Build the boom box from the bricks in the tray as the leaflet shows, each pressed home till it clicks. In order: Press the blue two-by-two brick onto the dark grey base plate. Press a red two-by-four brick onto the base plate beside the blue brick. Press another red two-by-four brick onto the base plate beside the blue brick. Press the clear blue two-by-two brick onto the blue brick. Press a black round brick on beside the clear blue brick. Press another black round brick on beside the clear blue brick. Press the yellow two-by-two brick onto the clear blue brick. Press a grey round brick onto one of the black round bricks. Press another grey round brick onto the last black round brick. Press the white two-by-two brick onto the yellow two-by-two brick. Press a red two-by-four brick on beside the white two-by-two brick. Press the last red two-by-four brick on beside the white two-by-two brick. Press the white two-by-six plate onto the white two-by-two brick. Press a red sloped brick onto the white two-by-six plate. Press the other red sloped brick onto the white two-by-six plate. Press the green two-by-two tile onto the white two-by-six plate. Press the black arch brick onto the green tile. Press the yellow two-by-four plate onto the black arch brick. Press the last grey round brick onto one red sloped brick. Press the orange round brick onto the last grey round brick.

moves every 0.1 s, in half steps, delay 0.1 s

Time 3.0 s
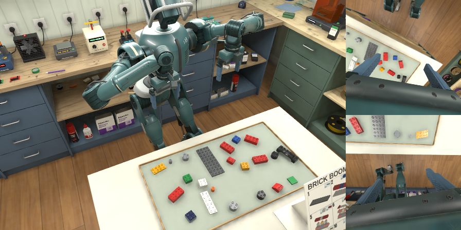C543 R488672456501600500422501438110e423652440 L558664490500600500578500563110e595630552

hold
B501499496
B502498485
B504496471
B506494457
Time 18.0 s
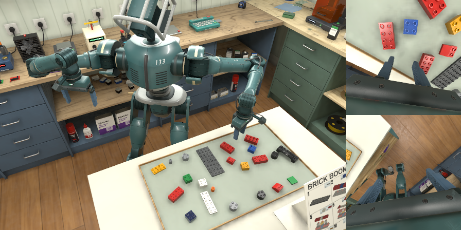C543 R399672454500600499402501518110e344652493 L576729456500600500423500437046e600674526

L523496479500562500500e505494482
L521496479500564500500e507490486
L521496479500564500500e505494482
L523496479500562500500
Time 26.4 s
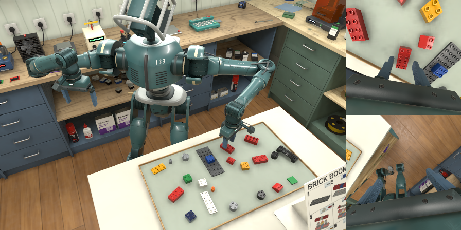C543 R399672454500600499402501518110e344652493 L560733445500600500430500429046e603667505

L500526502
L500520500
L500510500
hold
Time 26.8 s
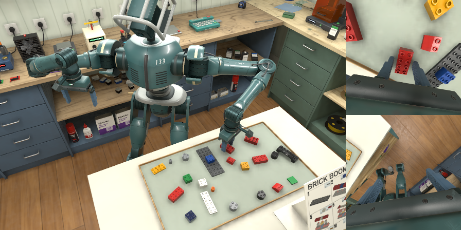C543 R399672454500600499402501518110e344652493 L560739446500600500430500429046e603667504

L500500500
L500500500500500500475
hold
hold
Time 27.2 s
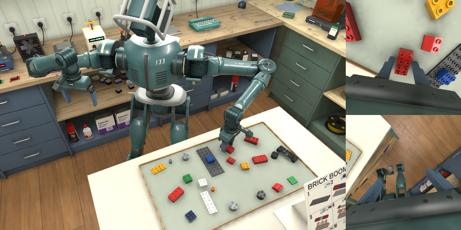C543 R399672454500600499402501518110e344652493 L560739446500600500430500428038e603667504

hold
hold
hold
L500498500
L498482498
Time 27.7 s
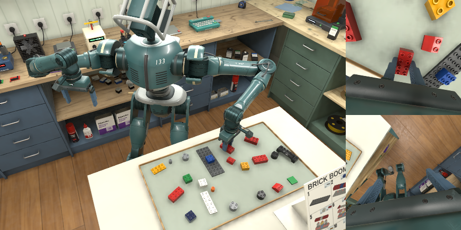C543 R399672454500600499402501518110e344652493 L560738446500600500430500428030e603667504

L490466496500502500500
L466460493500512498500
L443460486500524498500
L425470481502530500500
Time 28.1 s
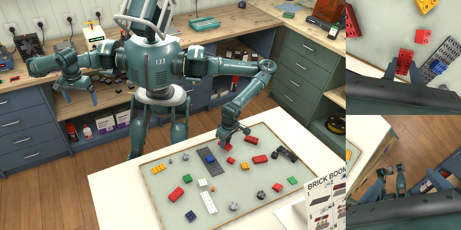C543 R399672454500600499402501518110e344652493 L553730444501600500424500435030e603665498

L417484481502534502500
L421496483500530502500
L433504483500524500500
L454514488500520500500
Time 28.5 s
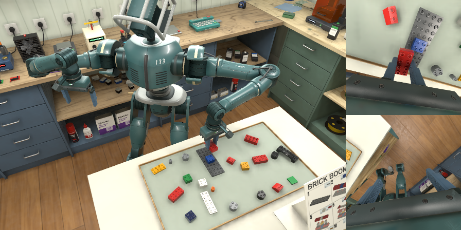C543 R399672454500600499402500518110e344652493 L536729440501600501411501454030e598659477

L476520493500514502500e485490469
L492514498498508502500e494492490
hold
hold
